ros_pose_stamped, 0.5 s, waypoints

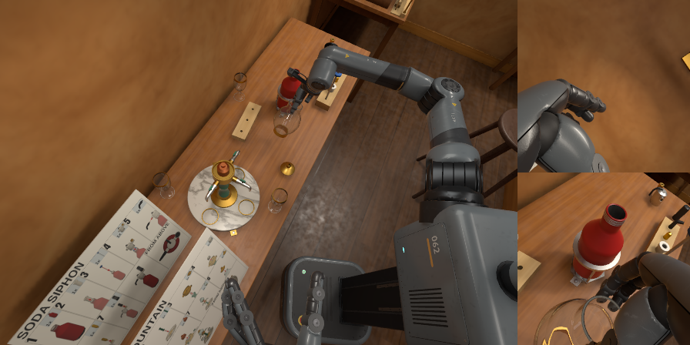R 383 -616 207, 25 24 -94, -26 -92 -30, 48, tips 16 13 124, 26 77 125, 6 78 124, -13 42 57. L 476 55 617, 20 -98 7, -98 -20 -2, 96, tips 17 13 122, 29 -106 123, 6 -107 125, -18 -107 121. Base. Camera 537 85 1012, -5 -44 -90, -99 -10 10
right_pose: {position: {x: 0.3835, y: -0.6164, z: 0.2071}, orientation: {x: -0.974, y: 0.148, z: -0.106, w: 0.137}}
right_gripper: {position: 0.0485}
right_thumb: {thumb_x: 0.0164, thumb_y: 0.0127, thumb_z: 0.1235}
right_index: {index_x: 0.0263, index_y: 0.0772, index_z: 0.1246}
right_middle: {middle_x: 0.0056, middle_y: 0.0782, middle_z: 0.1243}
right_ring: {ring_x: -0.0135, ring_y: 0.0420, ring_z: 0.0570}
left_pose: {position: {x: 0.4759, y: 0.0547, z: 0.6173}, orientation: {x: 0.525, y: -0.437, z: 0.569, w: 0.458}}
left_gripper: {position: 0.0960}
left_thumb: {thumb_x: 0.0169, thumb_y: 0.0126, thumb_z: 0.1220}
left_index: {index_x: 0.0291, index_y: -0.1060, index_z: 0.1235}
left_middle: {middle_x: 0.0056, middle_y: -0.1069, middle_z: 0.1246}
left_ring: {ring_x: -0.0180, ring_y: -0.1070, ring_z: 0.1210}
base: {forward: 0.0000, left: 0.0000, turn_left: 0.000}

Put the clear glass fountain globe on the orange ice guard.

right_pose: {position: {x: 0.4207, y: -0.6225, z: 0.2613}, orientation: {x: -0.886, y: 0.137, z: -0.243, w: 0.371}}
right_gripper: {position: 0.0345}
right_thumb: {thumb_x: 0.0190, thumb_y: 0.0455, thumb_z: 0.1156}
right_index: {index_x: 0.0254, index_y: 0.0601, index_z: 0.1214}
right_middle: {middle_x: 0.0056, middle_y: 0.0599, middle_z: 0.1192}
right_ring: {ring_x: -0.0132, ring_y: 0.0413, ring_z: 0.0574}
left_pose: {position: {x: 0.4767, y: 0.0545, z: 0.6160}, orientation: {x: 0.525, y: -0.437, z: 0.569, w: 0.458}}
base: {forward: 0.0000, left: 0.0000, turn_left: 0.001}
